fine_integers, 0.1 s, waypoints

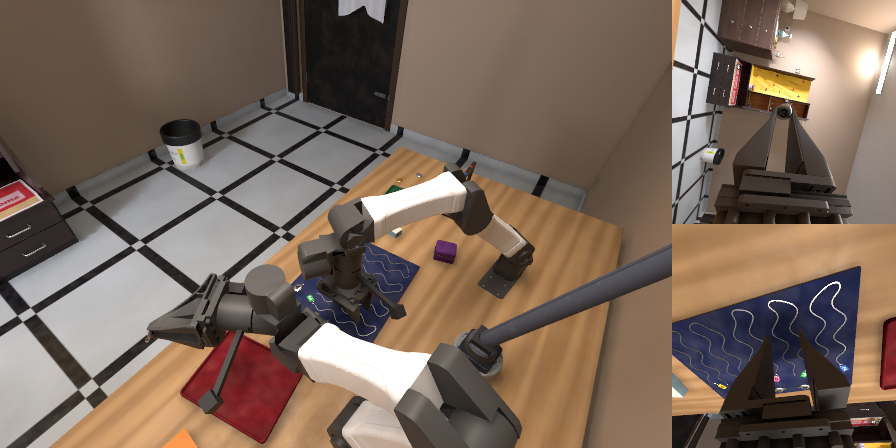R 228 108 61, 0 -4 -100, -10 99 -4, 36. L 365 449 237, 80 60 -3, 2 3 100, 18. Camera -23 472 737, 50 -54 -68, -72 -69 2
22821,10763,6052,-1639,31337,-564,3622,36502,44858,23708,8302,17001,16333,1788

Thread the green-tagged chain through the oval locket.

22136,12048,5652,-1573,31349,-550,3022,36581,44846,23728,8349,17029,16318,1594
